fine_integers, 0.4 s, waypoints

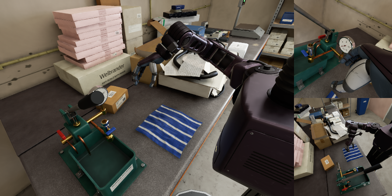R 410 -69 290, -8 40 -91, 96 28 4, 45, tips 13 15 105, 18 71 106, 3 75 105, -10 74 102, -23 76 92. Camera 149 293 571, 45 -65 -62, -84 -54 -4
41006,-6903,28959,-16680,-22518,-4032,4547,1304,1477,10489,1763,7096,10610,338,7473,10538,-1045,7444,10225,-2335,7569,9151

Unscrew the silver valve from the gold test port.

46245,6056,22553,-21547,-22853,9,5577,1310,479,10433,1763,7370,10530,337,7390,10534,-1049,7373,10222,-2339,7527,9185
